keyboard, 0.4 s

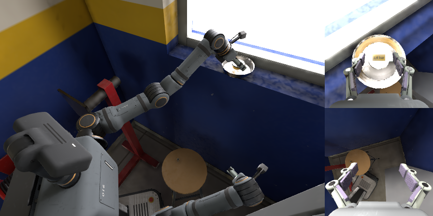R 258 794 197, 26 90 34, 64 11 -76, 106. L 309 573 685, 64 74 22, 32 0 -95, 74. Camera 1895, -8 79 61, 100 10 0

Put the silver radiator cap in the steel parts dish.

L> a1 f7 x9
